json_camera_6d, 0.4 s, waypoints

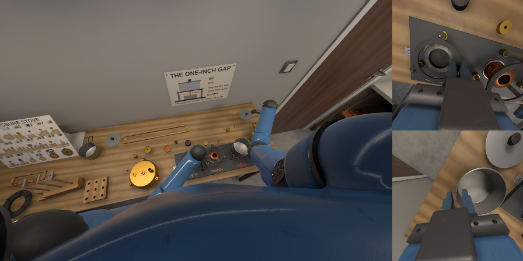R 466 -6 920, 20 60 78, -55 72 -41, 23. L -1 177 813, -5 34 94, 96 -24 14, 12. Base. Camera 859, 0 -49 -87
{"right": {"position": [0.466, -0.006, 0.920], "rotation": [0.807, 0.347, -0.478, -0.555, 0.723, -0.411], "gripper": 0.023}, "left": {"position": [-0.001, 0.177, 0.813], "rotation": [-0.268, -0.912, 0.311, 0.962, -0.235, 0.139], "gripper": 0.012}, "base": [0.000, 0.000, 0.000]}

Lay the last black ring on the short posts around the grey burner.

{"right": {"position": [0.466, -0.003, 0.924], "rotation": [0.809, 0.346, -0.475, -0.551, 0.727, -0.410], "gripper": 0.000}, "left": {"position": [-0.001, 0.178, 0.813], "rotation": [-0.268, -0.912, 0.311, 0.962, -0.235, 0.140], "gripper": 0.026}, "base": [0.000, 0.000, 0.000]}
